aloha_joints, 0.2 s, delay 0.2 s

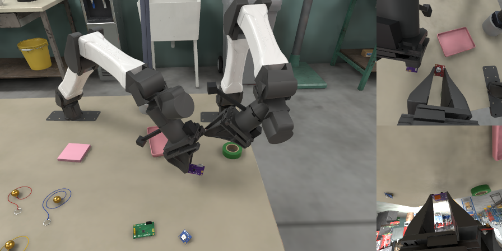R joints 54 46 60 42 78 -21, 373 163 53, 14 55 -82, -98 21 -3, 34. L joints -13 9 111 79 54 57, 304 223 123, -13 -64 -76, -98 22 -2, 21. Camera 875 205 564, -80 -5 -60, -5 100 -2
[-0.230, 0.165, 1.934, 1.383, 0.935, 1.000, 0.28, 0.940, 0.799, 1.044, 0.729, 1.359, -0.366, 0.45]

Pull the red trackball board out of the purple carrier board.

[-0.231, 0.165, 1.934, 1.385, 0.946, 0.996, 0.15, 0.909, 0.909, 0.994, 0.702, 1.337, -0.377, 0.32]
